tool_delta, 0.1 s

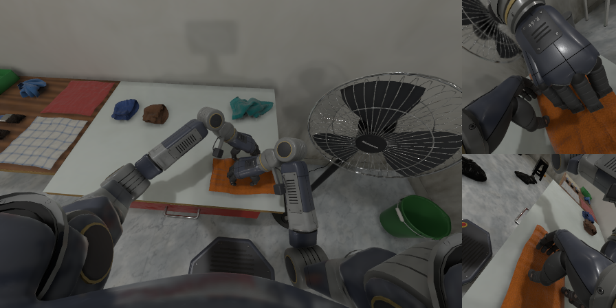R 45 590 256, -1 100 0, -100 -1 8, 49, tips 15 15 124, 21 79 125, 4 79 125, -13 80 122, -28 82 109. L 52 590 357, 1 100 -1, -100 1 4, 50, tips 15 -15 124, 21 -79 125, 4 -79 125, -13 -80 122, -28 -81 110. Base. Head 5 57. Camera 1431, 0 84 54, 100 0 0

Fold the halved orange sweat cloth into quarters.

R500500509499499499501t500500500i500500500m500500500r500500500l500500500 L501499510501499500501t500500500i500500500m500500500r500500500l500500500 B500500500
